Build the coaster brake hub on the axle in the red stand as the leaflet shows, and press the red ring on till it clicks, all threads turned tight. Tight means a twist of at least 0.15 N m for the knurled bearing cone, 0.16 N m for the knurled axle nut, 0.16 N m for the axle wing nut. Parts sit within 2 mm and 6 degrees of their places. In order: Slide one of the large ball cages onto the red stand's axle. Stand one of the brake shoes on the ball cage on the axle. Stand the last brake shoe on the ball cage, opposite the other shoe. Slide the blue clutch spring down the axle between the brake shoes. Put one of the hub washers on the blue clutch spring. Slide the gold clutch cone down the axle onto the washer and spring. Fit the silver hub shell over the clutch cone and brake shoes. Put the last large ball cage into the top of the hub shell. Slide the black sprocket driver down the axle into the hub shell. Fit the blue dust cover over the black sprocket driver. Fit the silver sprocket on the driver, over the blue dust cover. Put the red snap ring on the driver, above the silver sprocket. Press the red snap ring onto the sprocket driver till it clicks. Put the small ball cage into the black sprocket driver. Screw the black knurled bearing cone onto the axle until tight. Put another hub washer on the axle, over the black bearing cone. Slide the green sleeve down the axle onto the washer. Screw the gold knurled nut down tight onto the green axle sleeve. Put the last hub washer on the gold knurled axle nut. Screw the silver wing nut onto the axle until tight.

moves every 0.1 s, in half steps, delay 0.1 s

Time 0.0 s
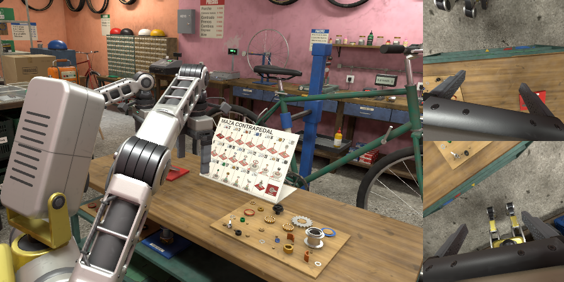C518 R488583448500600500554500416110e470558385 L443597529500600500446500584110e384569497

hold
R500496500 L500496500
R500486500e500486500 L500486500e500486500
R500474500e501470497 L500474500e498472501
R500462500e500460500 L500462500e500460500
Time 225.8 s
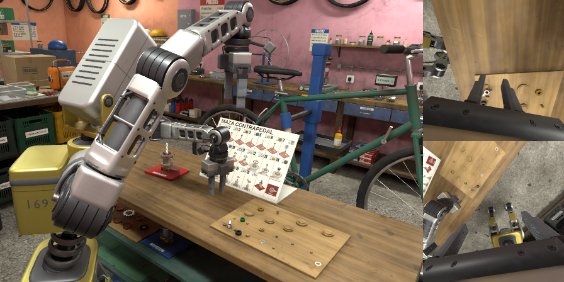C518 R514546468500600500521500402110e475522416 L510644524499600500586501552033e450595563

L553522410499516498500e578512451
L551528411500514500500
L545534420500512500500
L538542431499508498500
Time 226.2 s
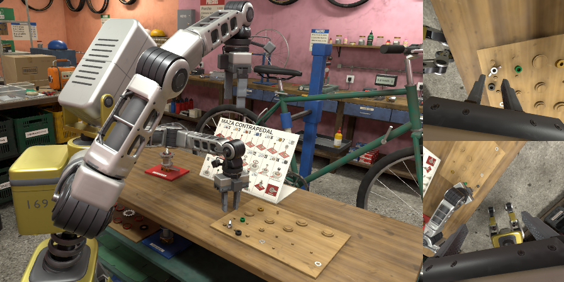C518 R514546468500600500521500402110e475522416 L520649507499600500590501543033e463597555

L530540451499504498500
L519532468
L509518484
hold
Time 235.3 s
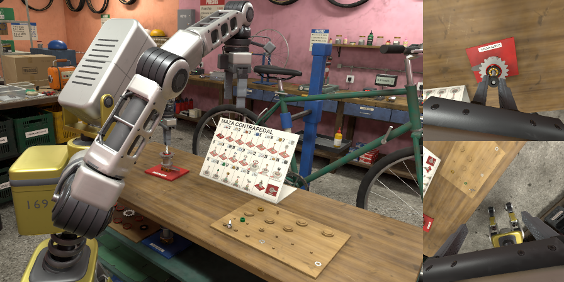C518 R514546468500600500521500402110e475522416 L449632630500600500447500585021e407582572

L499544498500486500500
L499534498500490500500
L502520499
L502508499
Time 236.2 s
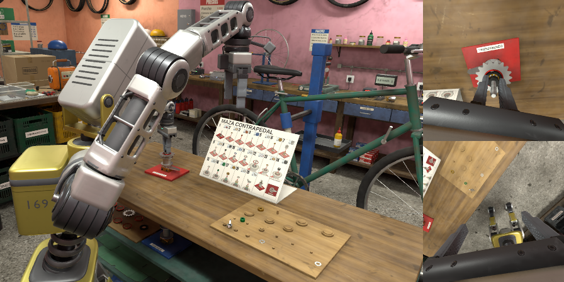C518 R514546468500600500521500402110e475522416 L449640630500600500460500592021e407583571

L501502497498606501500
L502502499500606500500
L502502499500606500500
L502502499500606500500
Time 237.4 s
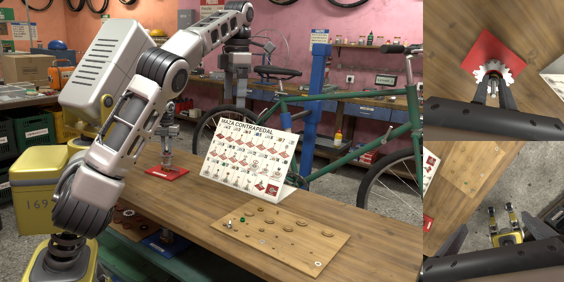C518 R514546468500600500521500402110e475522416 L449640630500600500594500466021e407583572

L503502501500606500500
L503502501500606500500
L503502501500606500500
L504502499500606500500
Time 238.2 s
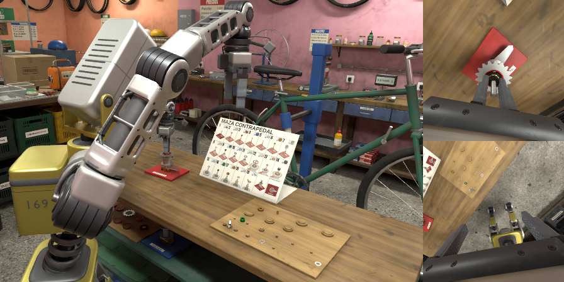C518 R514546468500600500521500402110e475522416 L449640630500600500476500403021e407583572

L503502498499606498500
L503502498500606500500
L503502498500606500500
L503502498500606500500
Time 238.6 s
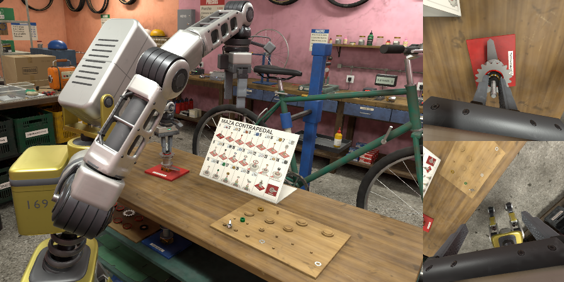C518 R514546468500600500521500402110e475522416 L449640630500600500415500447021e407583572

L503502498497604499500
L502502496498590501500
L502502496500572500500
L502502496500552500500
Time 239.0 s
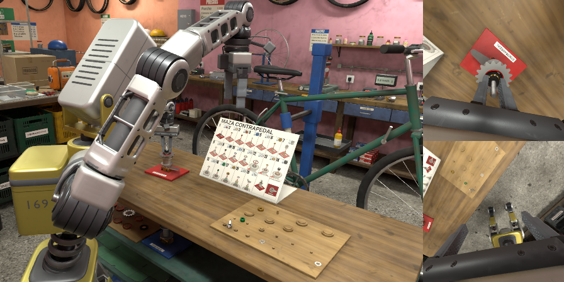C518 R514546468500600500521500402110e475522416 L449640630500600500402500518021e407583571

L501502497498534501500
hold
L501502497498506501500
hold
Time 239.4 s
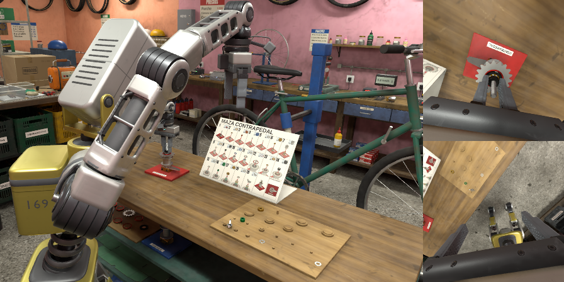C518 R514546468500600500521500402110e475522416 L449640630500600501409500543021e407583571

hold
L500500500500500500500
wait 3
L500500500500500500510
L500500500500500500509
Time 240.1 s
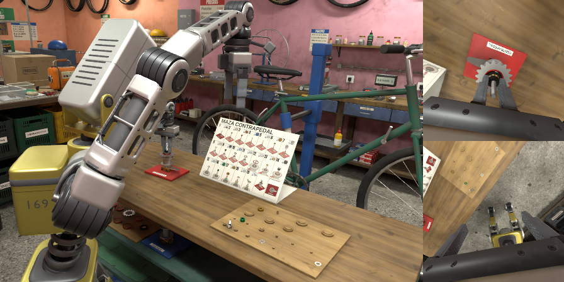C518 R514546468500600500521500402110e475522416 L449640630500600501410500543022e407583571

L500500500500498500500
L500500500498464501500
L501502497498422501500
L502502499500400500500
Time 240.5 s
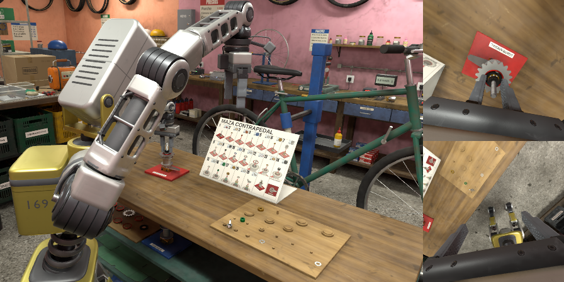C518 R514546468500600500521500402110e475522416 L449640630500600500403500525030e407583572

L500500500500396500500
L500500500500394500500
L500502500500394500500
L500500500500394500500
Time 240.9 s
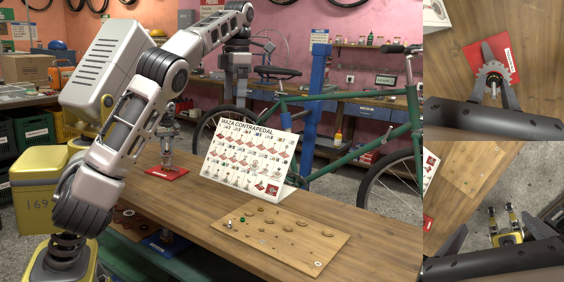C518 R514546468500600500521500402110e475522416 L449640630500600500413500450030e407583572

L500498500500394500500
L500500500500394500500
L500502500500394500500
L500500500500394500500
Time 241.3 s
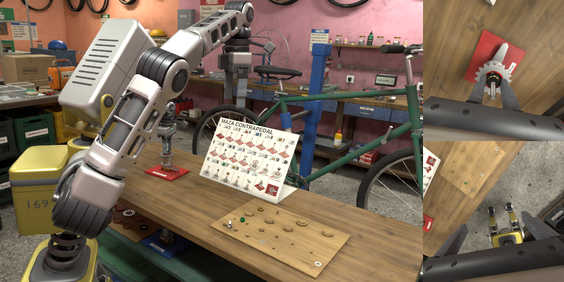C518 R514546468500600500521500402110e475522416 L449640630500600499475499403030e407583572

L500498500501394502500
L500500500501394502500
L500502500500394500500
L500500500500394500500
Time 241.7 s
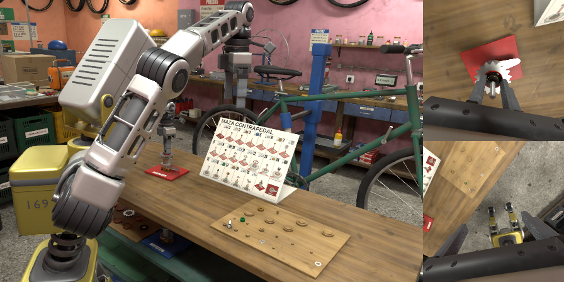C518 R514546468500600500521500402110e475522416 L449640630500600500552500414030e407583572

L500500500500394500500
L500500500500394500500
L500500500500394500500
L500500500500394500500
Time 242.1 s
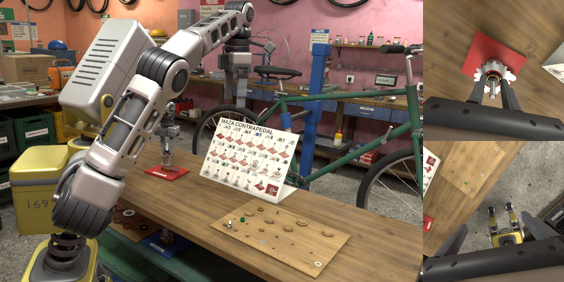C518 R514546468500600500521500402110e475522416 L449640630500600500597500477030e407583572

L500500500500394500500
L500500500500394500500
L500500500500394500500
L500500500500394500500
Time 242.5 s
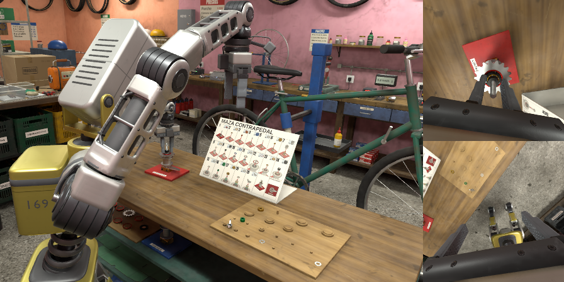C518 R514546468500600500521500402110e475522416 L449640630500600500584500554030e407583571

L500500500500394500500
L500500500500394500500
L500500500498396501500
L500500500498408501500
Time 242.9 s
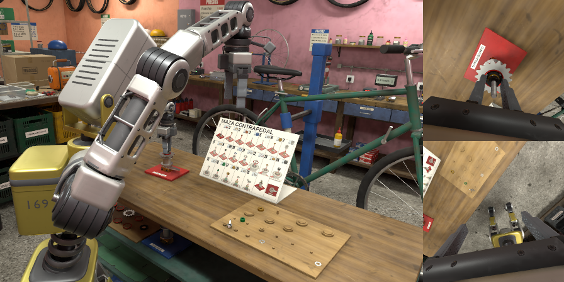C518 R514546468500600500521500402110e475522416 L449640630500600500521500598030e407583571

L500500500500426500500
L500500500500448500500
L500500500500466500500
L500500500500482500500
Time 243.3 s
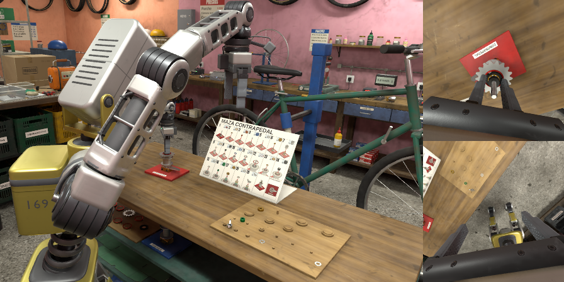C518 R514546468500600500521500402110e475522416 L449640630500600500472500596030e407583572

hold
hold
L500500500500500500470
hold
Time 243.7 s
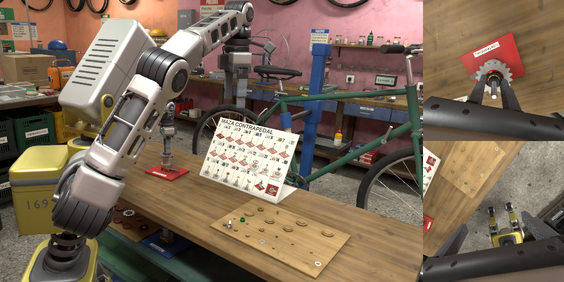C518 R514546468500600500521500402110e475522416 L449640630500600500467500594028e407583572

hold
hold
L501500497500504500500
L501500497500536500500
L501500497500578500500
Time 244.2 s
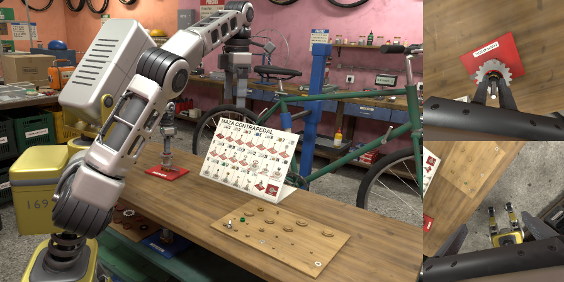C518 R514546468500600500521500402110e475522416 L449640630500600500471500596021e407583571

L502500499500602500500
L502500499500608500500
L500500500500608500500
L500500500500606500500
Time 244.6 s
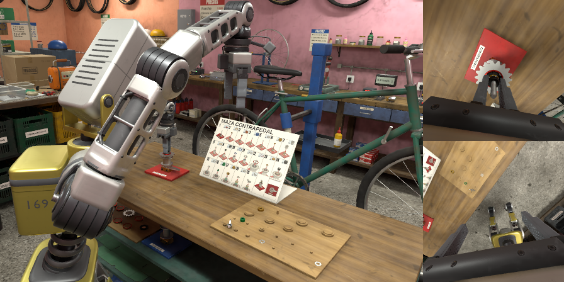C518 R514546468500600500521500402110e475522416 L449640630500600500543500590021e407583571

L500500500500606500500
L502500499500606500500
L502500499500606500500
L502500499500606500500
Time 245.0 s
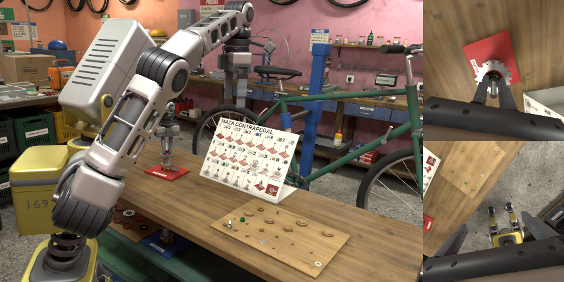C518 R514546468500600500521500402110e475522416 L449640630500600500597500523021e407583571

L502500499500606500500
L502500499500606500500
L503500501500606500500
L503500501500606500500
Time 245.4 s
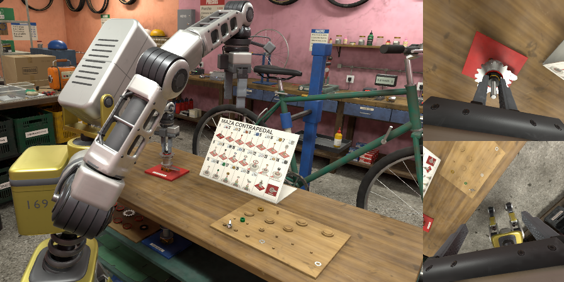C518 R514546468500600500521500402110e475522416 L449640630500600500590500456021e407583571

L503500501500606500500
L503500501500606500500
L503500501500606500500
L504500499500606500500
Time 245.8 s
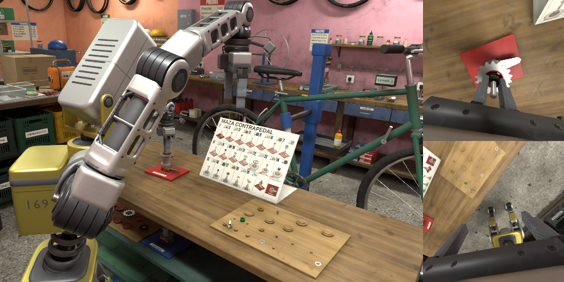C518 R514546468500600500521500402110e475522416 L449640630500600500531500405021e407583572

L503500498500608500500
L503500498499608498500
L503500498499606498500
L503500498499606498500
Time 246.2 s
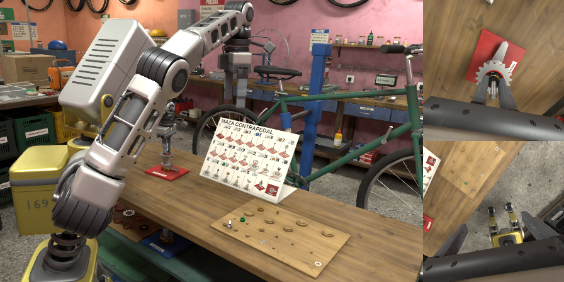C518 R514546468500600500521500402110e475522416 L449640630500600500454500411021e407583572

L503500498499606498500
L503500498499606498500
L503500498499606498500
L503500498500606500500
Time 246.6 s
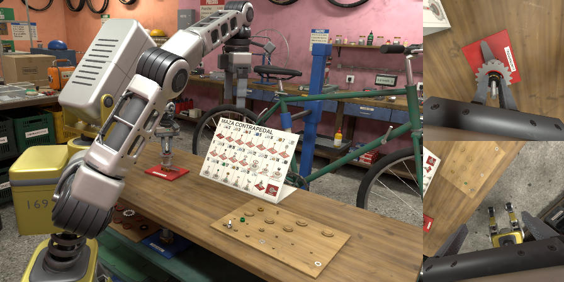C518 R514546468500600500521500402110e475522416 L449640630500600500404500471021e407583571

L503500498498594501500
L502500496498576501500
L501500497500552500500
L501500497500534500500
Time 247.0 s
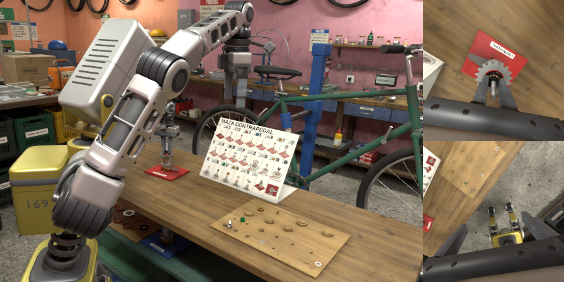C518 R514546468500600500521500402110e475522416 L449640630500600500406500534021e407583571

L501500497500518500500
hold
hold
L500500500500500500500
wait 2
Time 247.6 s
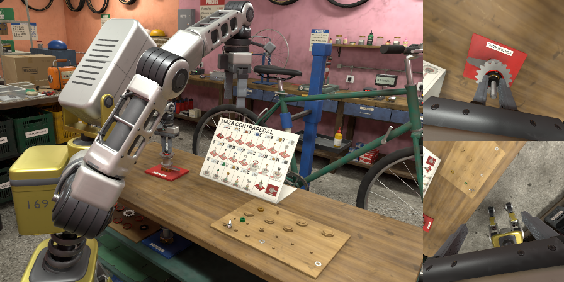C518 R514546468500600500521500402110e475522416 L449640630500600501410500545021e407583571

hold
L500500500500498500510
L500500500500500500509
L500500500500500500500
hold
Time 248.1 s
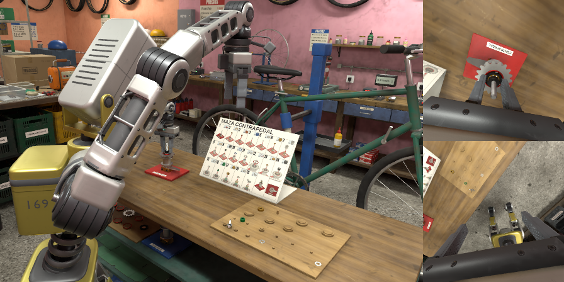C518 R514546468500600500521500402110e475522416 L449640630500600501410500544030e407583571

L500500500500490500500
L501500497498450501500
L501500497498412501500
L502500499500398500500
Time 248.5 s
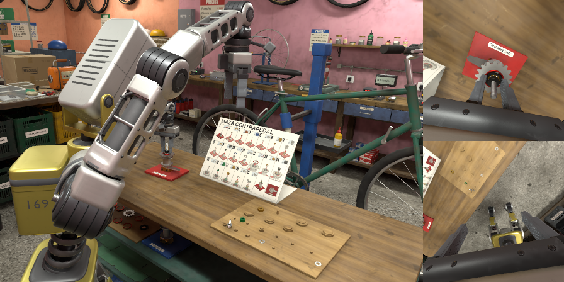C518 R514546468500600500521500402110e475522416 L449641630499600500402500521030e407584572

L500500500502396499500
L500500500500394500500
L498500501500394500500
L500500500500394500500
